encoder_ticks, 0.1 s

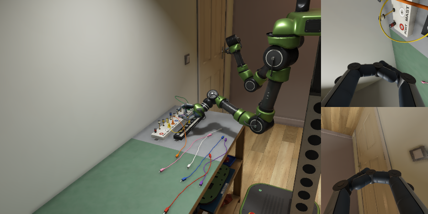R joints 15 29 125 -68 -111 -81, 538 -508 1213, 57 -63 -53, 78 62 9, 0, tips 0 -17 145, 12 -21 97, -12 20 147. L joints -21 4 103 -53 -93 26, 618 231 976, 83 55 -8, -37 44 -82, 0, tips 0 18 146, 12 21 97, -12 -20 146. Torso joints 615. Base. Camera -52 1500 1624, 50 -78 -39, -85 -52 -7
2217,2379,3474,1272,789,1128,0,0,-17,145,12,-21,97,-12,20,147,1811,2094,3224,1440,990,2347,0,0,18,146,12,21,97,-12,-20,146,615,0,0,2048

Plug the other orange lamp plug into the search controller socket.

2216,2379,3474,1272,789,1128,0,0,-17,145,12,-21,97,-12,19,146,1830,2074,3233,1459,1019,2487,0,0,18,146,12,21,98,-12,-20,145,615,0,0,2048
